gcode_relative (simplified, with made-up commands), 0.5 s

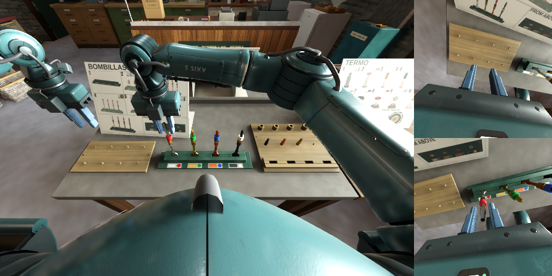R 405 128 179, 0 0 -100, 0 -100 0, 26. L 421 378 190, 0 0 -100, 1 -100 0, 30. Base. Head 0 50. Camera 106 0 491, 64 0 -77, 0 -100 0

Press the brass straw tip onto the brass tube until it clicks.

T1 G91 G1 X0.5 Y0.0 Z35.9
